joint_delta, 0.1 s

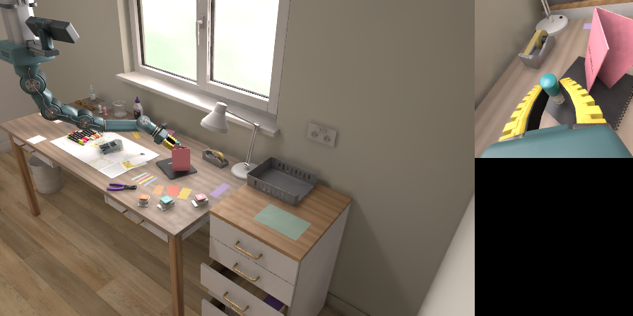R joints -59 19 31 32 -41 -38 -129, 455 482 36, 71 41 -57, 50 -87 0, 21. Torso joints 349. Base. Camera 1763 -777 1048, -50 70 -51, 79 61 5

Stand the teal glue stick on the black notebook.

R505539447473465534541496
